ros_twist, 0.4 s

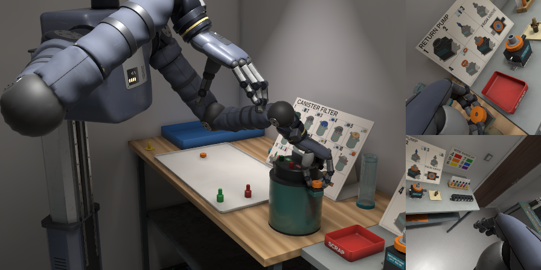R 447 -277 1362, 0 0 -100, 100 0 0, 96, tips 15 -12 123, 21 106 124, 4 106 125, -13 107 122, -28 104 102. L 582 168 1034, -1 1 -100, -94 -34 0, 18, tips 16 -31 124, 24 -66 125, 6 -61 124, -10 -42 56, -22 -42 51. Base. Camera 666 -1116 1578, -29 91 -31, 95 31 -1

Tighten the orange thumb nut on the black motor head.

right_twist: {linear: {x: 0.000, y: 0.000, z: 0.000}, angular: {x: 0.00, y: 0.00, z: 0.00}}
right_gripper: {position: 0.096}
right_thumb: {thumb_x: 0.000, thumb_y: 0.000, thumb_z: 0.000}
right_index: {index_x: 0.000, index_y: 0.000, index_z: 0.000}
right_middle: {middle_x: 0.000, middle_y: 0.000, middle_z: 0.000}
right_ring: {ring_x: 0.000, ring_y: 0.000, ring_z: 0.000}
right_little: {little_x: 0.000, little_y: 0.000, little_z: 0.000}
left_twist: {linear: {x: 0.002, y: -0.002, z: 0.000}, angular: {x: 0.00, y: 0.00, z: -0.10}}
left_gripper: {position: 0.000}
left_thumb: {thumb_x: 0.011, thumb_y: -0.005, thumb_z: 0.000}
left_index: {index_x: 0.000, index_y: 0.007, index_z: -0.001}
left_middle: {middle_x: -0.001, middle_y: 0.006, middle_z: 0.000}
left_ring: {ring_x: 0.000, ring_y: 0.000, ring_z: 0.000}
left_little: {little_x: 0.000, little_y: 0.000, little_z: 0.000}
cmd_vel: {linear: {x: 0.000, y: 0.000}, angular: {z: 0.000}}
